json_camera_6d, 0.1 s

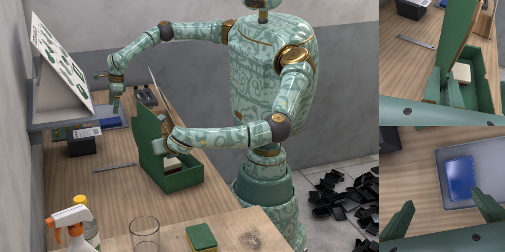R -342 -88 1940, -15 91 39, -34 -42 84, 92. L -100 72 1475, -38 15 91, 89 -22 40, 8. Base. Camera 917, -2 -89 -46
{"right": {"position": [-0.342, -0.088, 1.940], "rotation": [-0.926, 0.005, -0.377, -0.344, -0.419, 0.840], "gripper": 0.092}, "left": {"position": [-0.100, 0.072, 1.475], "rotation": [-0.256, -0.965, 0.051, 0.890, -0.215, 0.401], "gripper": 0.008}, "base": [0.000, 0.000, 0.000]}

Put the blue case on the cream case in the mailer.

{"right": {"position": [-0.354, -0.081, 1.981], "rotation": [-0.935, -0.006, -0.355, -0.319, -0.424, 0.848], "gripper": 0.092}, "left": {"position": [-0.099, 0.072, 1.475], "rotation": [-0.256, -0.965, 0.050, 0.891, -0.215, 0.401], "gripper": 0.008}, "base": [0.000, 0.000, 0.000]}
